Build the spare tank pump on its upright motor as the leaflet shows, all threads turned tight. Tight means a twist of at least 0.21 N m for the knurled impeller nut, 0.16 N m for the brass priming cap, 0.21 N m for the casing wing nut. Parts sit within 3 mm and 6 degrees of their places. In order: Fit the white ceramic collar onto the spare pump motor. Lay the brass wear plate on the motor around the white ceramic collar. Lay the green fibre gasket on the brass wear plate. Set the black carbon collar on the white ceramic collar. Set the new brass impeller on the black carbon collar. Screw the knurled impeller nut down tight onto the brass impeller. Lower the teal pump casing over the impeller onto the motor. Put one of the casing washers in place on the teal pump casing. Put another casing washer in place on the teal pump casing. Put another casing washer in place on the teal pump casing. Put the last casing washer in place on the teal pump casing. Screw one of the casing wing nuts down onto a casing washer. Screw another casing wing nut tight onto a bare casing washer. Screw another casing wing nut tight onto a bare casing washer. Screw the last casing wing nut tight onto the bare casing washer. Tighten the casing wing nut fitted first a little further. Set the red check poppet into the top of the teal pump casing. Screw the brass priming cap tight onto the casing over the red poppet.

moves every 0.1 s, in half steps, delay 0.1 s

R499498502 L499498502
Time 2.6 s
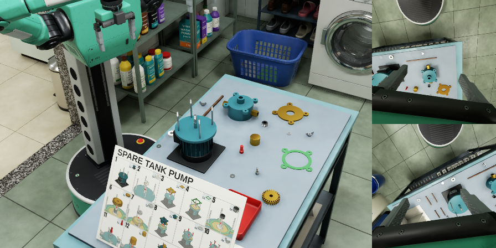C537 R437670592501600500577500564110e347631573 L509674666500600500577500564110e533633754

B503500497
B512499489
B524498478
B536496468
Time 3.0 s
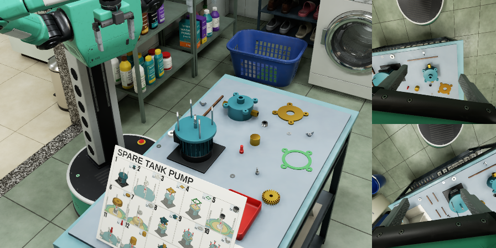C537 R436669590501600500578500563110e346631572 L509673662500600500578500562110e535633751

R500504490 L500502490 B545495459
B552494453
B555494450
B555494449
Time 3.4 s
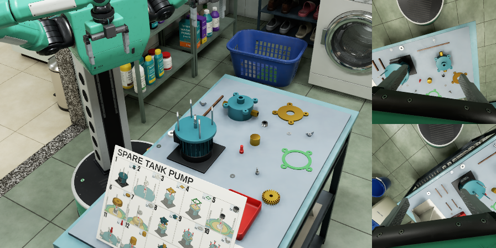C537 R432670567500600500585500552110e341631563 L514674630499600501585500552110e548633719

B553494451
B548494455
B540495463
B530497472
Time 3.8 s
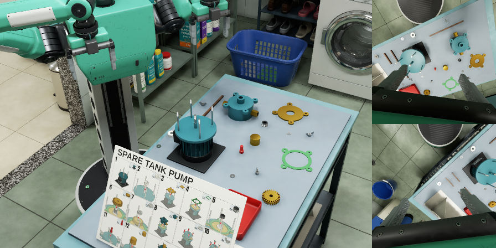C537 R423670545500600500592500540110e332630553 L513674595500600501592500540110e560633678

B519499483
hold
hold
hold
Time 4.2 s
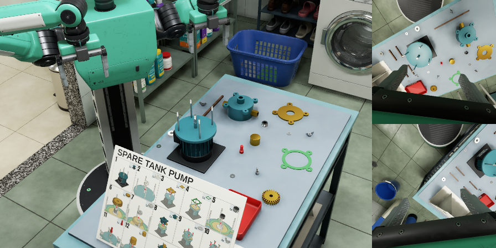C537 R420670538501600500593499536110e328630549 L512674585500600501593500536110e563633662

hold
hold
hold
hold
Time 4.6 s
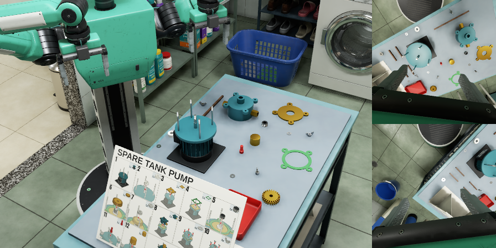C537 R420670539501600500593499536110e329631549 L512674585500600501593500536110e563633662

hold
hold
hold
R501504487500518500500
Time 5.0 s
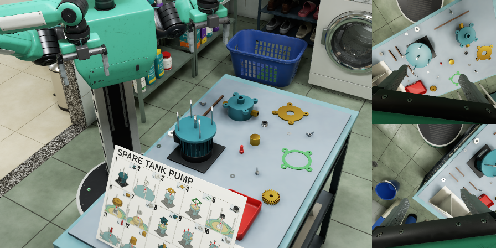C537 R420670539501600500593500537110e329631549 L512673586500600500593500536110e563633662

R502512473500536500500
R506518459500558500500e512496498
R506524448500574500500e515492500
R508526443497584501500e520490497
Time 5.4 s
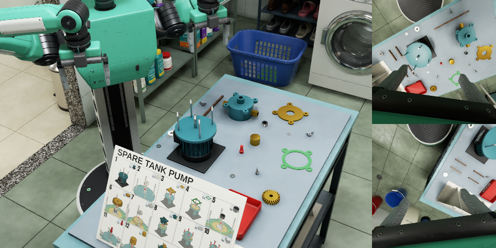C537 R421672534501600500599499513110e330630549 L512674585500600500593500536110e563633662

R508528438497588501500e523492496
R508526438498590499500e526494495
R508526438498590499500e528496494
R508528438498588499500e533496492
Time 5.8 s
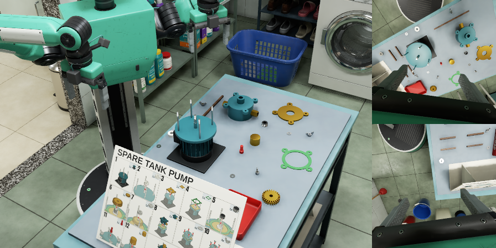C537 R423679519500600500583500445110e334628549 L512674585500600500593500536110e563633662

R508528438498588499500e536496491
R508528438498588499500e541496491
R510528439497590501500e543498489
R508526438497590501500e542510482
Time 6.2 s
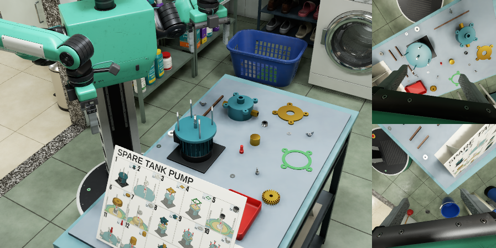C537 R425685505500600500533500406110e341627547 L512674585500600500593500536110e563633662

R508526438498588499500e537524474
R508528438498588499500e535532471
R508528438498588499500e538536470
R508528438498588499500e541532473
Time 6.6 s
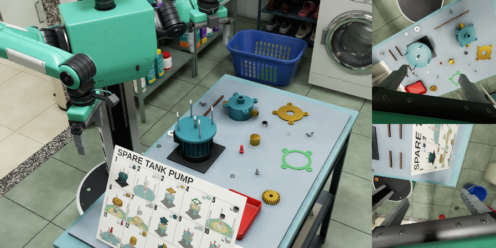C537 R428691492499600500469500405110e349631543 L512674585500600500593500536110e563633662

R510526439498588499500e542538472
R510526439499590502500e547538474
R507528440499590502500e550536477
R507528440497588501500e548542476
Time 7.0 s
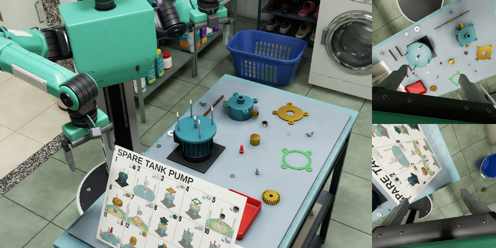C537 R430697478499600501418500443110e357638538 L512673586500600500593500536110e563633662

R508526443497584501500e549544479
R506522448498574499500e550536484
R506518459498560499500
R503512471498542499500
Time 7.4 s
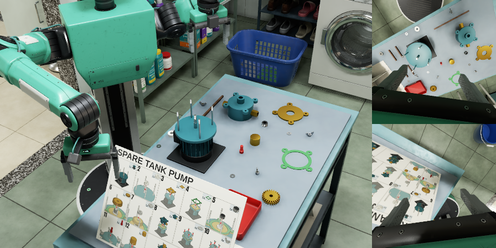C537 R432702466500600501400500497110e366645534 L512674585500600500593500536110e563633662

R500506483498528499500
R499500493498514499500
R498500499
hold
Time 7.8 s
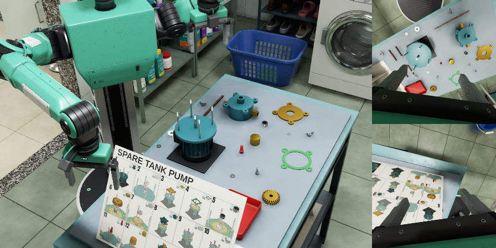C537 R432704463500600500401500515110e370648533 L512674586500600500593500536110e563633662

hold
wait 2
R496498505
R496496505
hold
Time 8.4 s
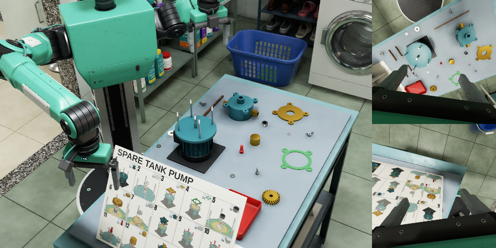C537 R432704463500600500401500515110e370648533 L512674585500600500593500536110e563633662

R497498503
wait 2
R503488520500488500460 L520512499
R509478542500472500460 L542530498
R515470569500454500460 L569548496
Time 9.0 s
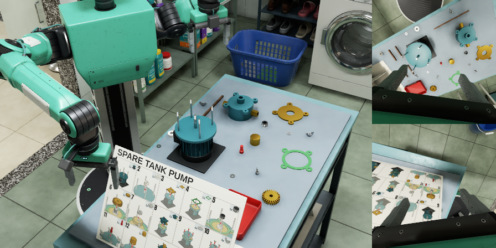C537 R432703464500600500401500512098e369647533 L513674585500600500593500536110e564634663

R517468591500440500468 L585558493
R512472609500428500500 L594564493e528552522
R508478618502422501500 L596566492e523548522
R502488624502420501500 L594564491e520546519
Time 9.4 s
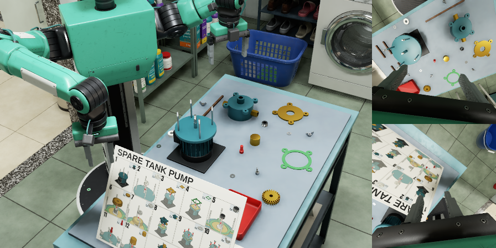C537 R436698482499600499404499471044e360639537 L530686584499600501593500536110e570645667

R497496624503418499500 L594566491e518546514
R495506625503418499500 L594566491e515542510
R495512625503420499500 L593564490e512536507
R497518624503422499500 L582556490
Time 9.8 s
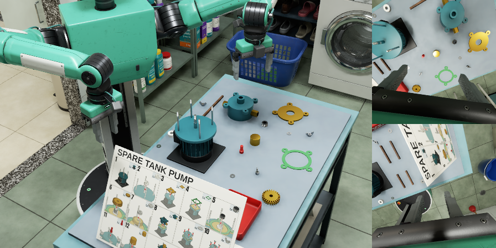C537 R436697507499600499437499423044e349636540 L550701581499600501593501536110e574655671

R497524624502422501500e482504501 L569546494
R501530621502422501500e494506498 L549534496
R505534621503420499500e506512491 L531520498
R511540617503420499500e520516487 L513508499
